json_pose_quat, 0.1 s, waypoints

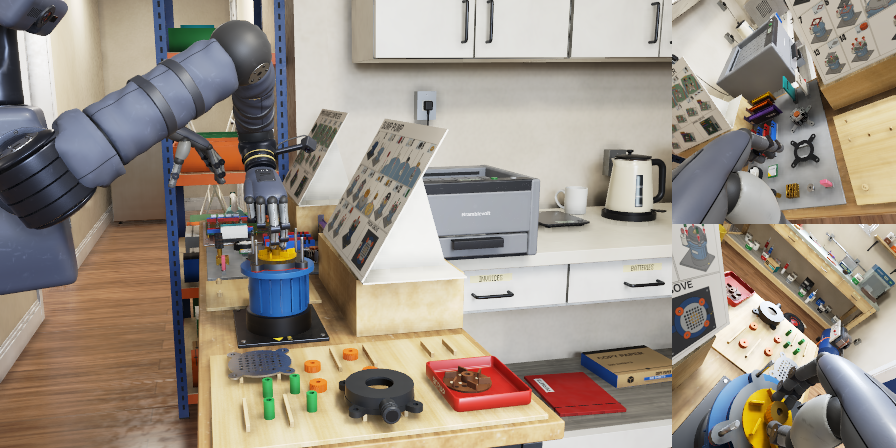R 475 -81 173, -1 -4 -100, -30 -95 4, 18, tips 15 29 124, 24 63 126, 6 62 125, -10 43 55, -22 42 51. L 471 305 240, 0 0 -100, -100 0 0, 96, tips 15 12 123, 21 -106 124, 4 -106 125, -13 -107 122, -28 -104 102. Base. Camera -62 -1149 446, 52 83 -20, 85 -53 -1
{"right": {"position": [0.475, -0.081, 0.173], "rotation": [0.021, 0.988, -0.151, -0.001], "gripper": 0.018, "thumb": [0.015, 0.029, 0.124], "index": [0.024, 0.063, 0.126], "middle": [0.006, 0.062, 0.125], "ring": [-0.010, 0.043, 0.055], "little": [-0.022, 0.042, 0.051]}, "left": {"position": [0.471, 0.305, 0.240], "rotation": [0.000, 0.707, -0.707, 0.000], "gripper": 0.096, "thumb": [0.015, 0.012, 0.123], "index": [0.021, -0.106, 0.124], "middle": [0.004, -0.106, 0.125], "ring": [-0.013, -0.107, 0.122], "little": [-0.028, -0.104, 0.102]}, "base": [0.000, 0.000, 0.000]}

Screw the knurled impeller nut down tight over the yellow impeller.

{"right": {"position": [0.476, -0.081, 0.173], "rotation": [0.019, 0.989, -0.150, -0.001], "gripper": 0.004, "thumb": [0.016, 0.037, 0.122], "index": [0.023, 0.058, 0.125], "middle": [0.006, 0.059, 0.124], "ring": [-0.011, 0.044, 0.055]}, "left": {"position": [0.472, 0.304, 0.239]}, "base": [0.000, 0.000, -0.001]}
